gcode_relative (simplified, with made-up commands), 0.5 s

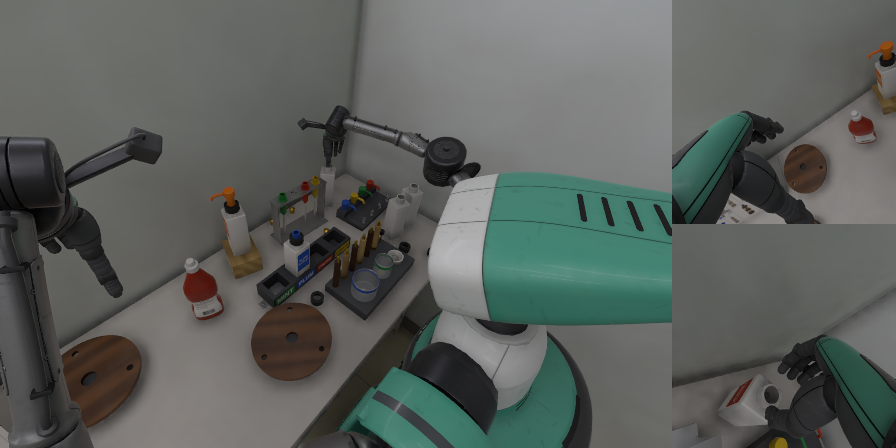R 733 -376 204, 0 0 -100, 70 -71 0, 43, tips 15 18 124, 21 75 125, 4 76 125, -13 77 122, -28 78 109. L 481 352 472, 0 -1 -100, -100 0 0, 96, tips 15 12 123, 21 -106 124, 4 -106 125, -13 -107 122, -28 -104 102. Base. Camera 97 348 800, 45 -57 -69, -74 -67 7

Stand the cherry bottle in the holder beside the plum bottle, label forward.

T1 G91 G1 X0.2 Y0.4 Z-24.7 A0.0 B0.0 C0.0 S42.9
